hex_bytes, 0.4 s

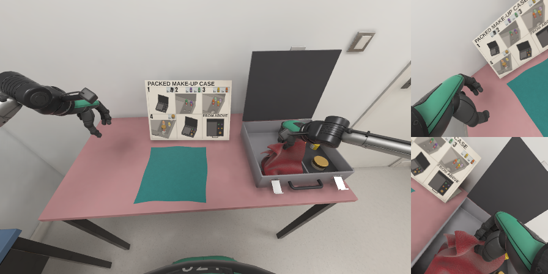R 296 448 405, 1 99 13, -5 -13 99, 7, tips 7 26 124, 20 46 124, 2 49 126, -13 50 123, -28 49 109. L -344 352 385, 0 100 0, 5 0 -100, 45, tips 15 -17 124, 23 -77 125, 6 -76 125, -10 -41 65, -22 -39 59. Base. Head -3 44. Camera 614, 0 72 70, 100 0 0

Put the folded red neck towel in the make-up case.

7A5A04A5460B806805FFF800800800800800800800800800800800800800800800800800800800800800868800800800800800800800800800800800800800800800800800800800800
